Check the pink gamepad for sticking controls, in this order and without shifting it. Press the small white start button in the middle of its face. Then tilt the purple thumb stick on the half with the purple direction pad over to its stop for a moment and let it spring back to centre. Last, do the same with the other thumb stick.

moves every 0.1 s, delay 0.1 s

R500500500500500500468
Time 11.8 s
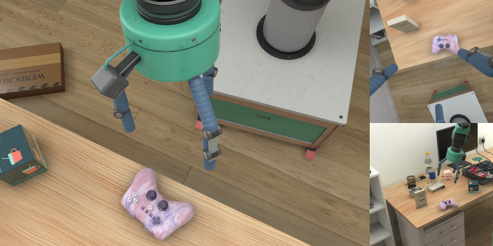C567 R496628298506596472400506499128e537456383

R500503500
R500508500499501502460
R499516500499503504460
R499524500499504505460
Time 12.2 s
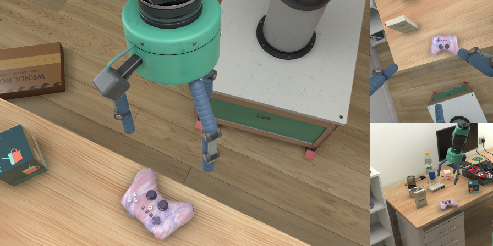C567 R496631298503596471400503501119e537458381

R497529498498504505460
R496531498498505506460
R496531498498505507460
R496532497497505507460
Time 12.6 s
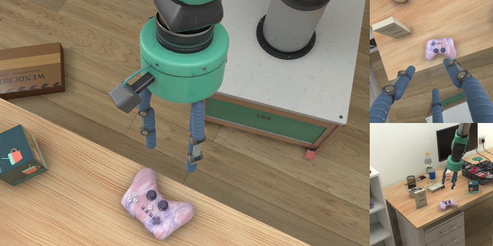C567 R494645297493595469400495507043e536465375

R495531496497505507460
R494530495498505507472
R493530493498505507500
R492529493497505507500
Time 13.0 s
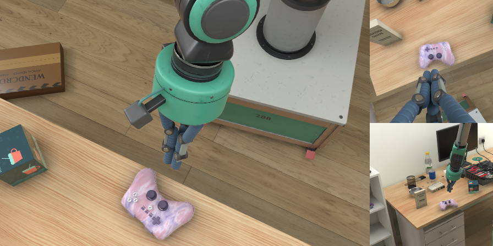C567 R492658294481592467402486515002e536477371

R491526492497505507500
R491524490498505506500
R492518491498504505500
R494512494498502503500
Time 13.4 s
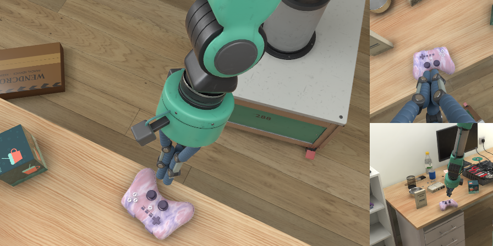C567 R488669291472590466405478522002e537489367

R496505496499501502500
R498502498
hold
R500499500
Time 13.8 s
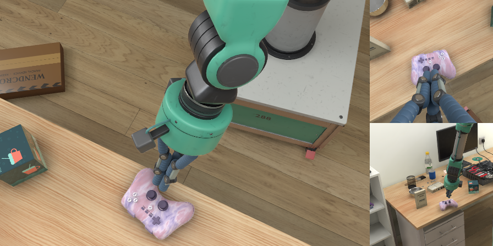C567 R487671290470589465405477523002e537491366

R500500499
hold
hold
R497501497
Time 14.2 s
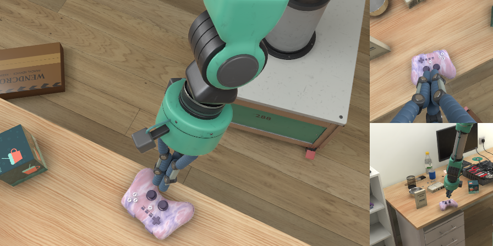C567 R487671289470589465405477523002e537491366

R494505492
R490510487500501500500
R487514484
R486517484
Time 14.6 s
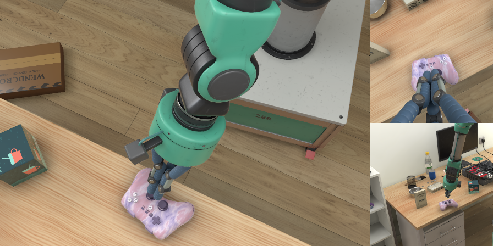C567 R483675284470589466406477524002e533495360

R488518486
R492515490
R495512493
R497509496
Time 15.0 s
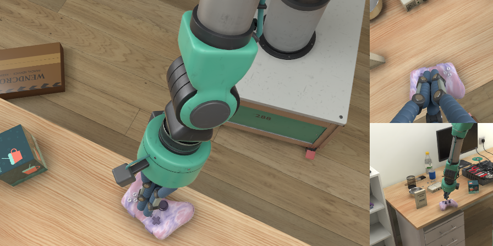C567 R479682279469589466406477524002e530502356

R499508499
R500506500
R501507501
R501506501
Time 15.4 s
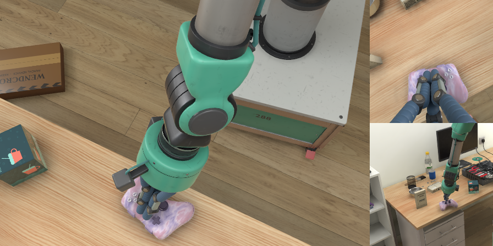C567 R479685279469589465406477524002e530505355

hold
hold
R501499501
R501494501
R502489501
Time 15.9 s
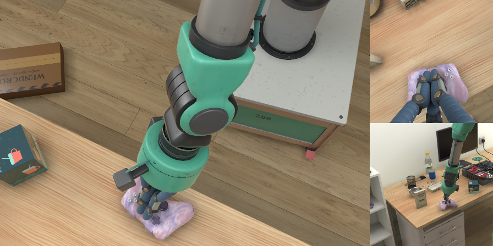C567 R479684279469589465406477524002e530504356

R503487501
R506489501
R510492501500499500500
R512498502500498500500
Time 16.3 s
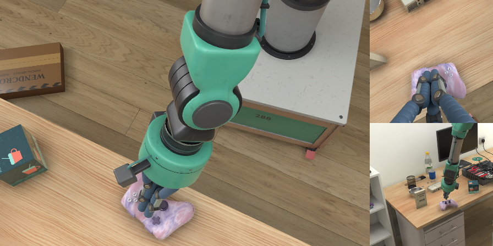C567 R481679280469589465406477524002e532500357

R511502502
R507506501
R503506500
R501504500
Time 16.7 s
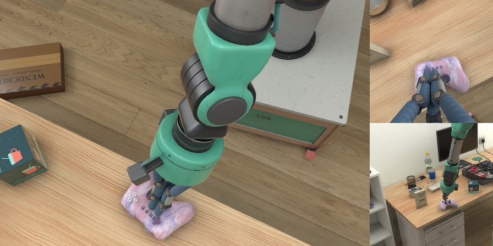C567 R485681281470589465405477522002e534502358

R501504501
R502502502
R502503503500499500500
R502503503
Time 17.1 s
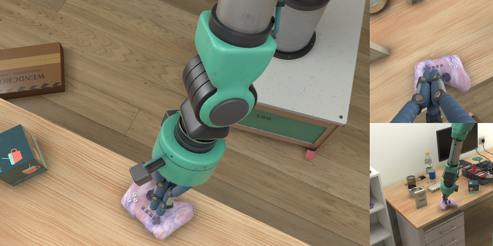C567 R486682281470589464405477522002e535503359

R503504503
R502504503
hold
hold
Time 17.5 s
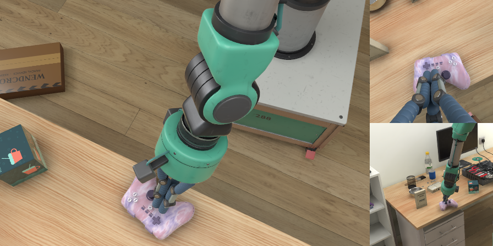C567 R486682282470588464405476521002e535503360

hold
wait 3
R501498501
R500494501
R496490502500501500500
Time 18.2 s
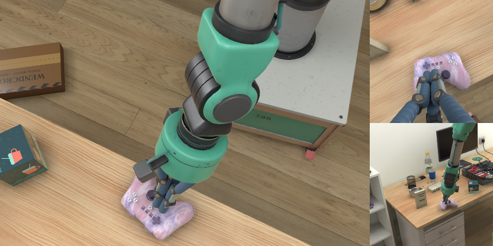C567 R487682282470588464405477521002e535502360

R493491504
R489494505500502500500
R487498506500502500500
R488502506500502500500
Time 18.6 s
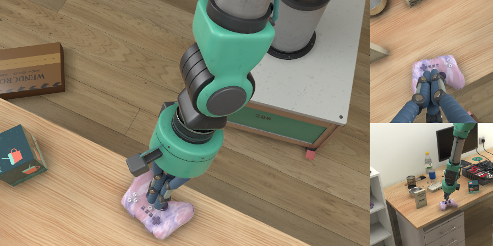C567 R483679284469588465406477524002e533500361

R491504506500502500500
R494506503
R497506501
R500505501
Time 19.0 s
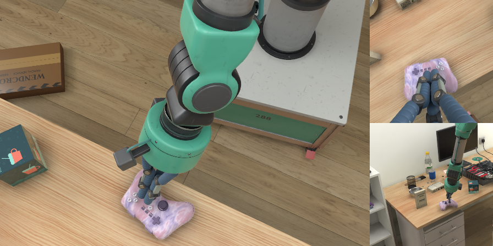C567 R479681285469589465406477525002e532502362

R501504501
R502502502
R502502502
R503503503
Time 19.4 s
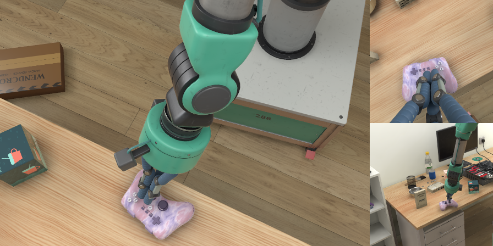C567 R480682286469589465406477525002e532503362

R503504503
hold
hold
hold
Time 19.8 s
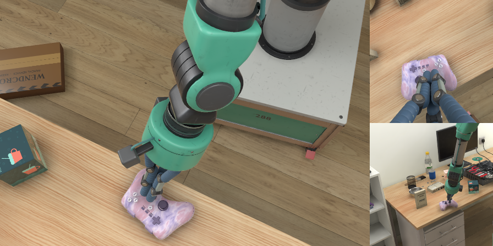C567 R480682287469588465406477525002e533503363

hold
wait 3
R501498501
R501493501
R501483501
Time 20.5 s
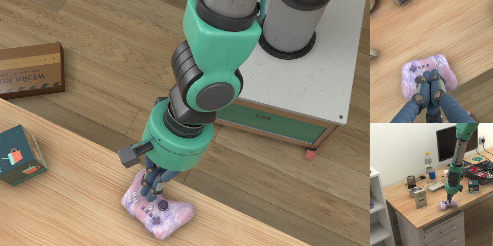C567 R481682287469589465406477525002e533502363

R502475502500500500533
R507467507
R512462512501500500540
R516460517500499500540
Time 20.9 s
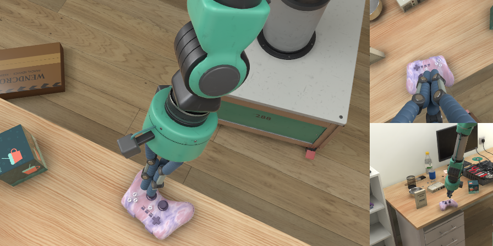C567 R483670289469588465406477525002e536489367

R518464520500499500540
R517473519501500499540
R513484513501500499528
R507493507
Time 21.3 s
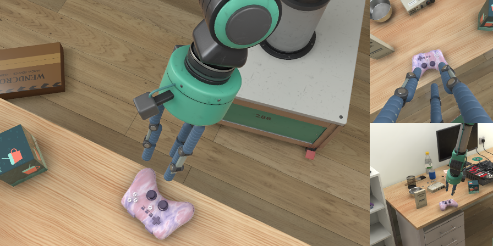C567 R490656297469588465406477525044e542477376

hold
hold
hold
hold
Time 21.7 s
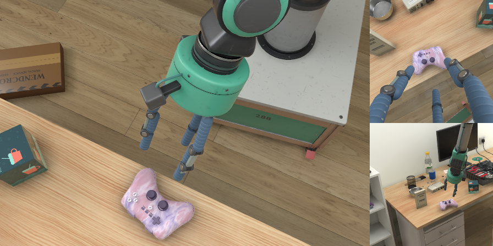C567 R491655298469589465406477524071e542476376

hold
hold
hold
hold
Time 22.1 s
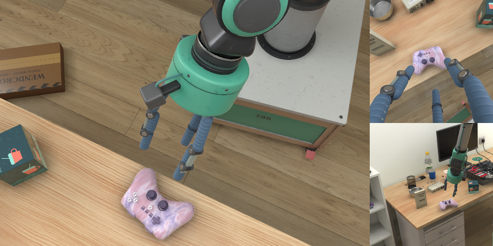C567 R491655298469589465406477524071e542476376

hold
hold
hold
hold
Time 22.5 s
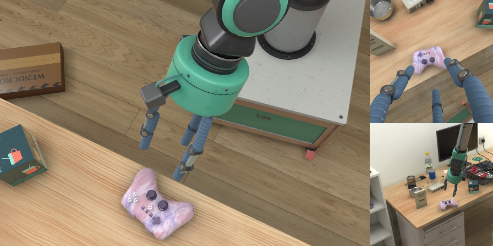C567 R491655298469589465406477524071e542476376

hold
hold
hold
hold
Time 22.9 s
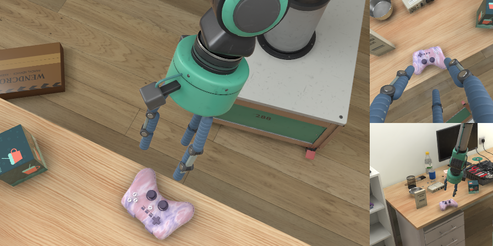C567 R491655298469589465406477524071e542476376

done
